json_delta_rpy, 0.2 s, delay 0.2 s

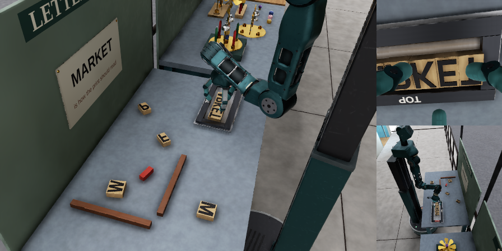R 311 -141 923, 5 -4 -100, 43 90 -2, 69, tips 0 -43 152, 37 21 152, -37 21 152. Base. Camera -52 845 1674, 34 -68 -65, -88 -48 4

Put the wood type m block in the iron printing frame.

{"arm": {"position": {"x": 37.7, "y": 39.0, "z": 7.4}, "rotation": {"roll": 6.7, "pitch": -11.8, "yaw": -10.5}, "grip": 0.47}}
